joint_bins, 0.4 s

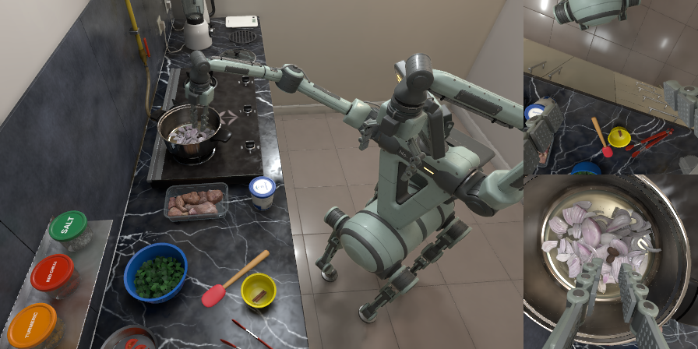R joints 125 54 -107 45 92 -105 -42, 598 -585 1023, 12 -9 -99, -49 86 -14, 22. L joints 161 12 -119 72 -24 107 -128, 406 26 1208, 0 0 -100, 0 100 0, 116. Torso joints 251. Camera 979 292 1786, -40 -53 -74, -80 61 0

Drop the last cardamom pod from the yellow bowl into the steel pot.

143 114 135 110 121 106 120 136 128 128 128 128 128 128 128 255 128
